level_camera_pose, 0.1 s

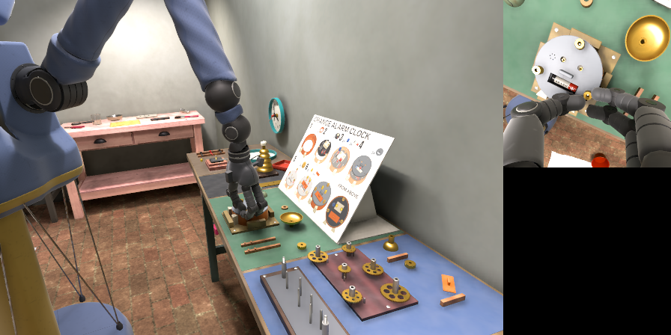R -42 431 867, 3 99 11, 62 7 -78, 4, tips 0 -14 159, 15 15 161, -15 10 160. Base. Camera 1281, -2 32 95, 100 6 0
R490608467503599511562507422004t500500500i500500500m500500500 B500500500

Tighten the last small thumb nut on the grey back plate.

R490608467503599512551508415003t500501498i500496498m500500498
